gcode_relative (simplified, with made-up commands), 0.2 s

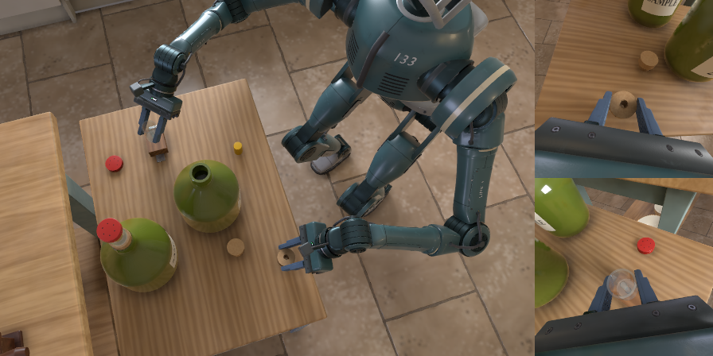R 600 -302 75, 67 25 -70, 35 -94 0, 37. L 538 176 53, 57 -38 -72, -56 -83 -1, 42. Base. Camera 722 306 1144, -24 -27 -93, -76 65 1

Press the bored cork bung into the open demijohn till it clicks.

T1 G91 G1 X-0.7 Y2.1 Z35.1 A0.0 B0.0 C0.0 S28.0
T2 G91 G1 X1.6 Y-21.0 Z36.2 A0.0 B0.4 C-3.3 S32.0
